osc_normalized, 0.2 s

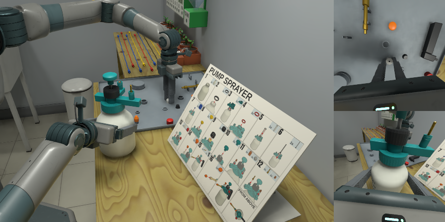R 456 189 93, 2 91 -42, 100 -2 0, 117. L 534 536 20, 0 0 -100, 74 -67 0, 25. Base. Camera 836 -485 593, -25 82 -51, 96 29 0

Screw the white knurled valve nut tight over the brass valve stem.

[0.000, 0.000, 0.000, 0.000, 0.000, 0.000, -0.68, -0.005, -0.012, 0.096, 0.000, 0.000, 0.000, 0.70, 0.000, 0.000, 0.000]
